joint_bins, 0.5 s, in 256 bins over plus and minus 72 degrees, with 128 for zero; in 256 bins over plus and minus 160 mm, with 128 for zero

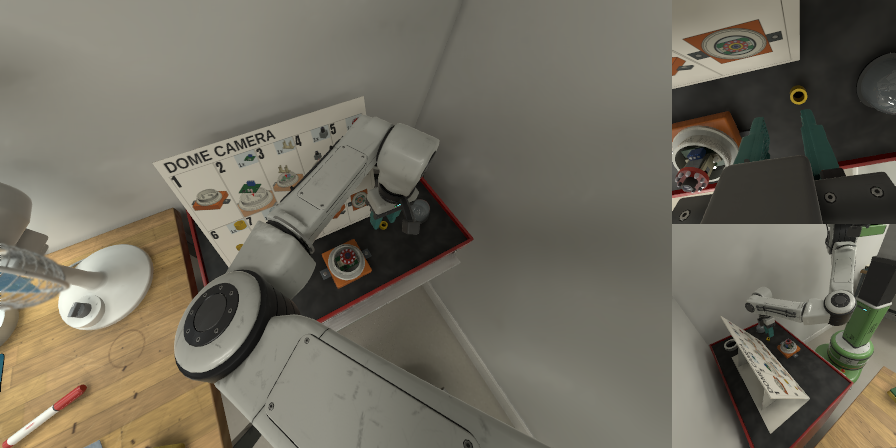R joints -61 66 98 105 -65 -90 -58, 732 19 71, -1 0 -100, 22 -98 0, 35. Torso joints 531. Base. Head -11 64. Camera 503 183 571, 43 -8 -90, -19 -98 0

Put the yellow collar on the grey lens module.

133 123 128 122 132 129 120 94 128 128 128 128 128 128
